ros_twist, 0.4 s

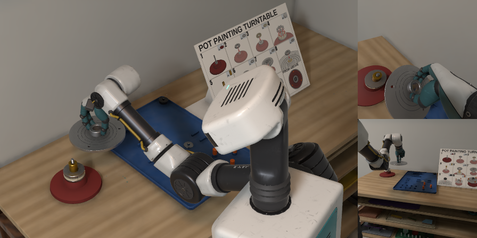R 699 -284 879, 0 0 -100, 100 -9 0, 33, tips 15 22 124, 25 70 125, 7 70 125, -10 43 55, -22 42 51. Base. Camera -233 656 1930, 45 -65 -62, -82 -57 0

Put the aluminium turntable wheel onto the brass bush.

twist: {linear: {x: 0.003, y: 0.027, z: -0.001}, angular: {x: 0.00, y: 0.00, z: 0.00}}
gripper: {position: 0.019}
thumb: {thumb_x: 0.000, thumb_y: 0.000, thumb_z: 0.000}
index: {index_x: 0.000, index_y: 0.000, index_z: 0.000}
middle: {middle_x: 0.000, middle_y: 0.000, middle_z: 0.000}
ring: {ring_x: 0.000, ring_y: 0.000, ring_z: 0.000}
little: {little_x: 0.000, little_y: 0.000, little_z: 0.000}
cmd_vel: {linear: {x: 0.000, y: 0.000}, angular: {z: 0.000}}
